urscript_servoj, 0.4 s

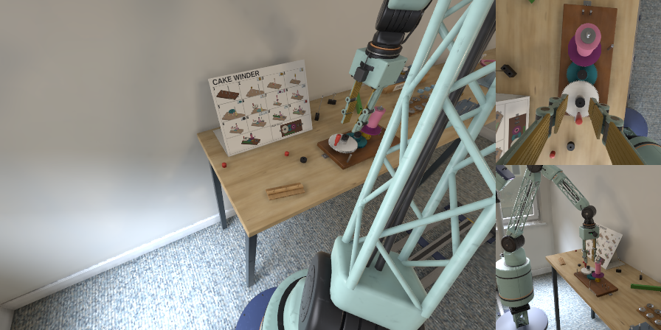R joints 48 22 115 -1 42 47, 459 -475 142, 0 -1 -100, -100 7 0, 47. Torso joints 29. Base. Camera 51 174 608, 61 -31 -73, -46 -89 0
servoj([0.8329, 0.3810, 2.0102, -0.0117, 0.7415, 0.8211])
rq_move(187)
set_torso([0.029])
set_base([0.000, 0.000, 0.0000])

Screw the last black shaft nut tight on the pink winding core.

servoj([0.7082, 0.3037, 2.1394, 0.0029, 0.6993, 0.7671])
set_base([0.000, 0.000, -0.0002])
